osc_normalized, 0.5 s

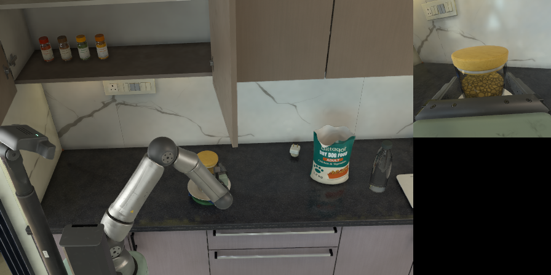R 466 -339 134, 94 29 -15, 30 -96 0, 110. Camera -1010 -435 1452, 79 5 -61, 2 -100 -5

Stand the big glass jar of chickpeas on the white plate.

[-0.366, -0.111, 0.124, 0.000, 0.000, 0.000, -1.00]
